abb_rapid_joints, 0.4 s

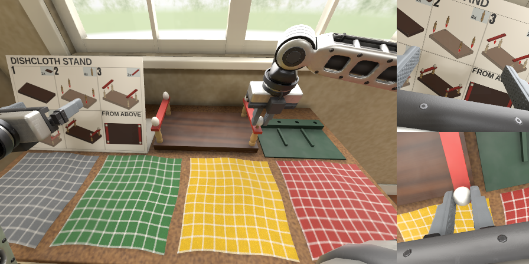R joints 101 71 -93 120 86 -91 69, 406 -309 126, 20 -8 -98, -36 -93 0, 21. L joints 19 10 -1 136 15 -76 3, 507 202 217, 96 -17 -21, -18 -98 0, 110. Torso joints 307. Base. Head -18 42. Camera 119 -26 407, 71 -23 -67, -31 -95 0
T_ROB_R: MoveAbsJ [101.2,71.1,-92.7,120.2,85.7,-91.0,69.5], vmax, fine, tool0;
T_ROB_R: g_MoveTo 21.1;
T_ROB_L: MoveAbsJ [19.3,9.8,-0.5,135.6,15.0,-75.7,2.7], vmax, fine, tool0;
T_ROB_L: g_MoveTo 110.0;
Set_torso [307.5];
Set_base [0.0,0.0,0.0];
Set_head [-18.0,42.1];

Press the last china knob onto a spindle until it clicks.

T_ROB_R: MoveAbsJ [100.9,71.2,-92.8,120.3,85.3,-90.6,69.5], vmax, fine, tool0;
T_ROB_R: g_MoveTo 0.0;
